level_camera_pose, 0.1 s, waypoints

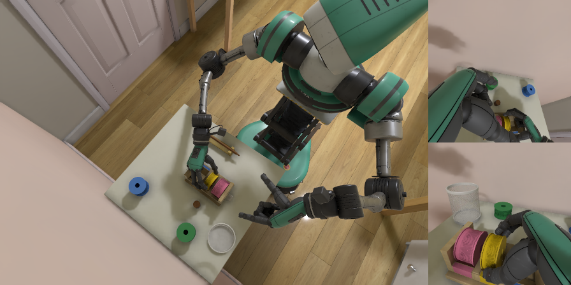R -26 924 215, 38 77 -52, -58 -24 -78, 62, tips 16 7 125, 24 83 126, 6 85 125, -10 42 56, -22 42 51. L 99 669 107, -66 48 58, 50 -30 81, 72, tips 15 12 123, 16 -105 124, 6 -44 75, -10 -40 66, -22 -39 60. Camera 1885, -1 93 37, 100 1 0
R493731304538577448442476422062t500500500i500500500m500500500r500500500l500500500 L525667277434548558550470581072t500500500i500500500m500500500r500500500l500500500

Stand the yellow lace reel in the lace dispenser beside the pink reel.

R493729304539576448442476422078t500492500i500511500m500509500r500499503l501499503 Li501500500
